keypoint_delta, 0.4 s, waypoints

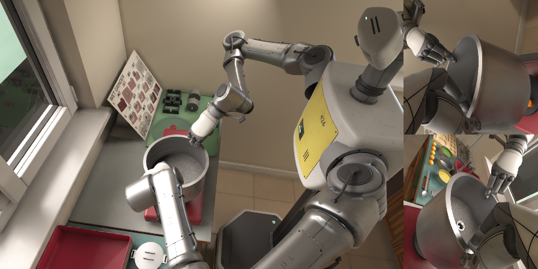R 45 795 632, -19 97 16, -64 0 -77, 0, tips 17 41 134, 18 56 136, 7 49 68, -11 47 60. L -94 800 465, -37 86 34, -64 2 -77, 0, tips 17 -43 134, 18 -56 136, 7 -48 67, -11 -47 60. Base. Camera 1101, 6 76 65, 100 -8 0

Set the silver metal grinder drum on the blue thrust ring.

R514542469519499508511499516t503531486i507469483m500499500r500500500 L467541510517499523532500520t503471486i506531483m500500500r500500500 B500500500
